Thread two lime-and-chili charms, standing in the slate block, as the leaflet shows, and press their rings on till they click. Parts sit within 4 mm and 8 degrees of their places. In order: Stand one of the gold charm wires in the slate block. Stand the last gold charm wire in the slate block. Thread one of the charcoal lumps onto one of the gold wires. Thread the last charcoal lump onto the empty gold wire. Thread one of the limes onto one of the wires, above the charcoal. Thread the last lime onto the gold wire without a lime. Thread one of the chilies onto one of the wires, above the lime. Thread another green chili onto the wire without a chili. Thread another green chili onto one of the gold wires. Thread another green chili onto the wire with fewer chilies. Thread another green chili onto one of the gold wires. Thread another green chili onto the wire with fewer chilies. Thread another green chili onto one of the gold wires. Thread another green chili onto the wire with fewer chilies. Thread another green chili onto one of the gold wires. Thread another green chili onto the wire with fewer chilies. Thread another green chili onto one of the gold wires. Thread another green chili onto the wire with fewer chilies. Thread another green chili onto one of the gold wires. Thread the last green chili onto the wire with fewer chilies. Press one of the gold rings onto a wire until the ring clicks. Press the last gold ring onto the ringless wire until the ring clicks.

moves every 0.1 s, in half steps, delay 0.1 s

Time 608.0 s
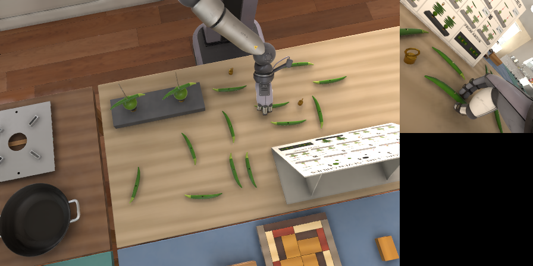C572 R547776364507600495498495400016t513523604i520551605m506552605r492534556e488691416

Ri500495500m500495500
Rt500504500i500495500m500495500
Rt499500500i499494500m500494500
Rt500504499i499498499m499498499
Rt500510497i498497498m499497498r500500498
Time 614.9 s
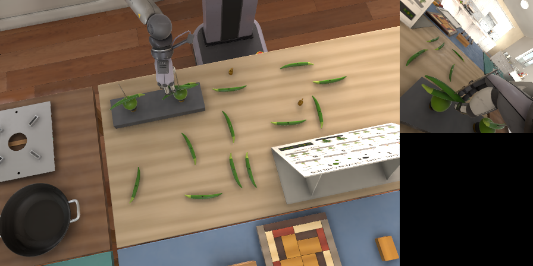C572 R469746370505600494496494400014t512522605i519549606m504549606r492536546e428703461

Rt500500499r500498506
Rt500502499i501504499r500498507
Rm501501500
R502496500t500498500i500503499m501504499r500500503
R500476500t500493500i500508500m501508499
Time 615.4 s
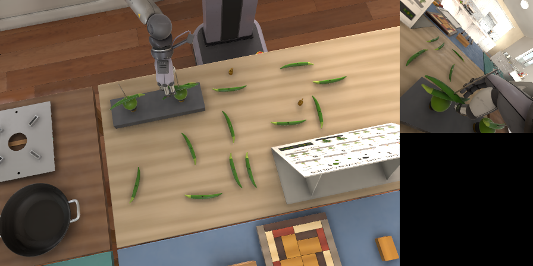C572 R469746370505600494496494400021t512522604i520556605m505556605r492533554e428703461

R498450500m500507500
R492414498t500496500
R489386496
R495364493
R507356493
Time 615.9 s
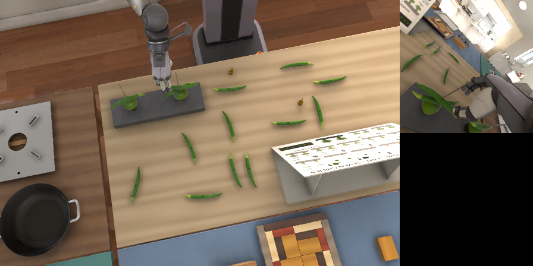C572 R467730369505600494496494400034t512516604i520563605m505563605r492534555e429699460

R533366498
R560388508
R591426516e530438473
R616462523e530448471
R634502525
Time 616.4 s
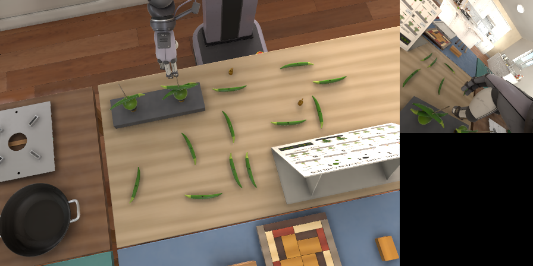C572 R479710370505600494496494400034t512516604i520563605m505563605r492534555e434687455

R640528522
R642548516
R639562509500502498500
R637572499
R633578490e584468425
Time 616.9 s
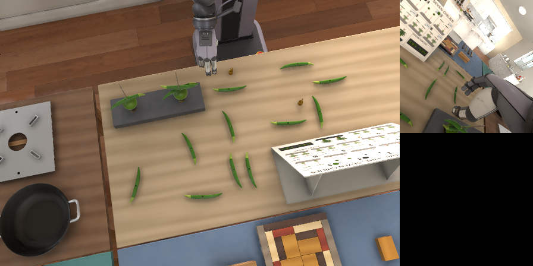C572 R506719373505600494495494400035t512516604i520563605m505563605r492534555e445676446

R629582479
R626584470
R622586461500500498500
R619586454
R614588449
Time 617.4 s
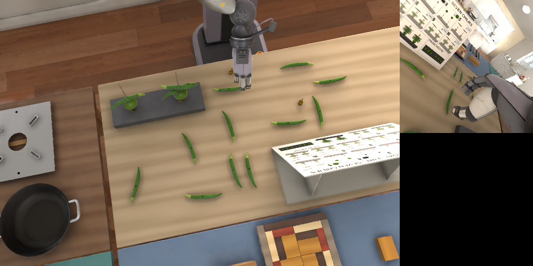C572 R530736367505600495495495400035t512516604i520563605m505563605r492534555e466673430

R611590445e616546431
R607592442
R604594439
R598596438
R589594440
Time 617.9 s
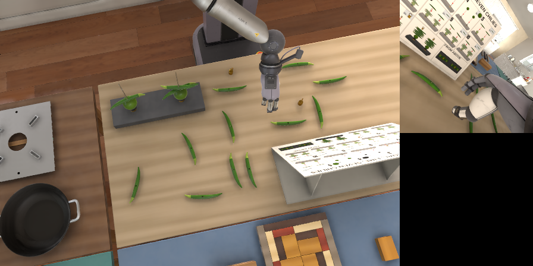C572 R553756354506600496495496400034t512516604i520563605m505563605r492534555e489684418

R571586451
R550572463
R527548479
hold
hold
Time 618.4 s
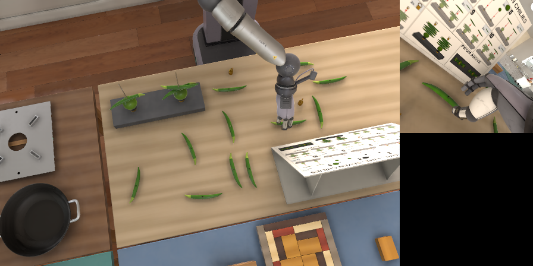C572 R561768348506600495495495400034t512516604i520563605m505563605r492534555e503696415

hold
R500498500
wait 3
R498508500500502498500t500505500i500495500m500495500
R494518499e493518496
R492532498498502498500t500505500i500495500m500495500
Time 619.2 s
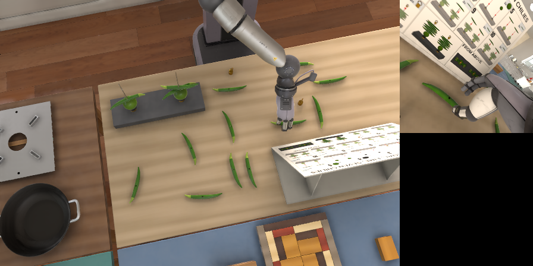C572 R561769348506600495494495400028t512519604i520559605m505559605r492534555e503697415

R494538499t500504500i500495500m500495500
R496536499t500504500i500495500m500495500
R500528500t500504500i500495500m500495500
Rt500504500i500495500m500495500
R502506502t500504500i500495500m500495500
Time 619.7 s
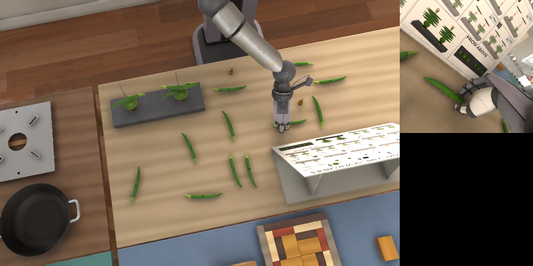C572 R560776347507600494494495400013t512525604i520551605m505551606r492534555e503701414

Rt500504500i500495500m500494500
Rt500504500i500495500m500494500
Rt500499500i500495500m500500499
Rt500504499i500498499m500498499
Rt501510497i499497498m500495498r500500499
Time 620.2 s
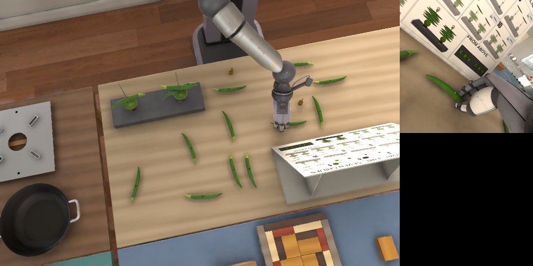C572 R560776347507600494494494400009t513526605i520547606m505548606r492534555e503701414

Rt501515495i498495497m499492497r500500497
Rt502516495i498494498
Rr500500498
R498498502r500500498
R487486504t501514495i499493497r500500498
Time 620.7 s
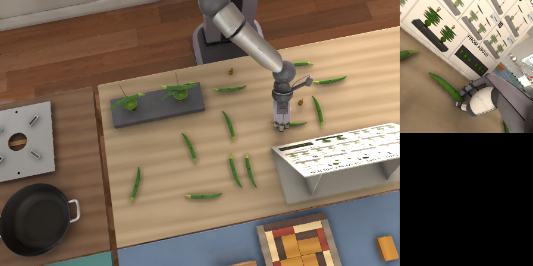C572 R560776347507600494494495400006t513528604i519548606m504547605r492534551e503701414

R469472504r500500498
R435460508
R404458511r500500498
R379460513e387454514
R365460514e379456523
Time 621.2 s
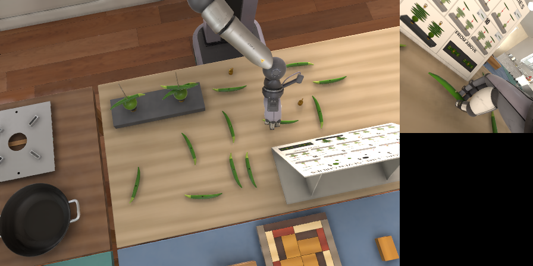C572 R547770348507600494494494400006t513528604i520548605m504547606r492534549e491693415

R361458511t500513496r500501499e378464531
R362452509e382466540
R366444508e387470547
R367436504e394472552
R371428503r500501499e401476558
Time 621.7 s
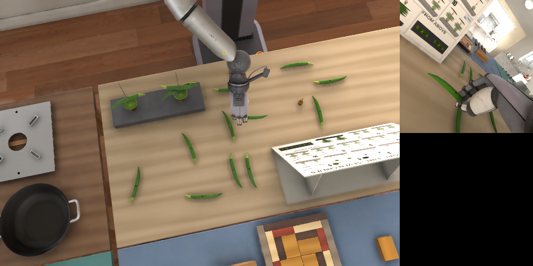C572 R517759349507600494494494400007t512528604i519547605m504547605r492535548e467687423

R375422502e411480560
R380416501e418486561
R382412501e424490562
R382412501e431496562
R381412503e435502560
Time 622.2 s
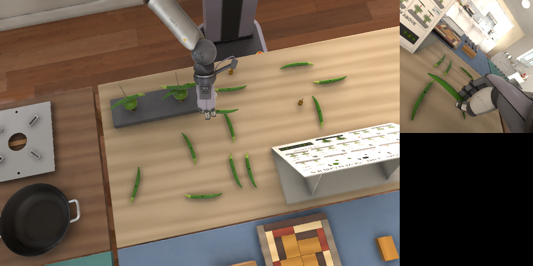C572 R495744349507600494494494400007t512528604i519547605m504547605r492536547e450684435

R378414506502502500500e442508558
R378416510e446512555
R375420514e451516553
R374424518e455520550
R373430522
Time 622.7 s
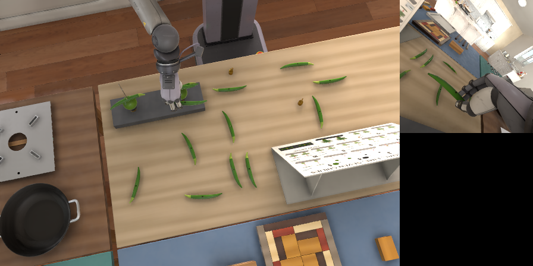C572 R470728350507600494493495400007t512528604i519547605m504547605r492536547e440686446

R371436525
R367444531
R366452537
R367460541
R373468542
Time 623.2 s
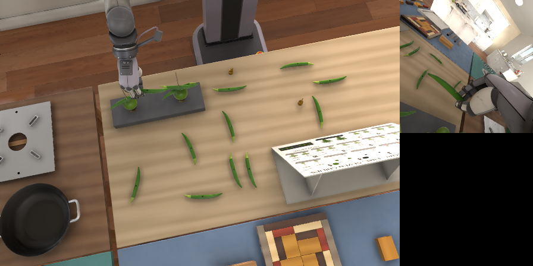C572 R444717356507600494493495400007t512528604i519547605m504547605r492536547e433691454

R390478539
R414486534t500514495
R447492522
hold
R491498504
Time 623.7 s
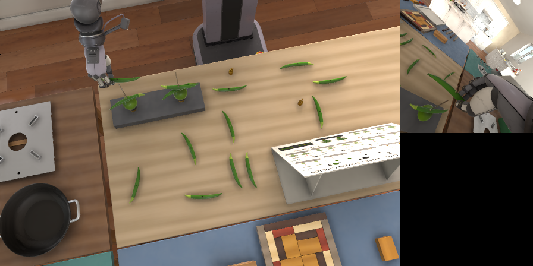C572 R427714362507600494493495400006t512528604i519547605m504547606r492536547e430694458

hold
hold
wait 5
R502504500498496500500
R502510500498492500500
R502516500498490500500
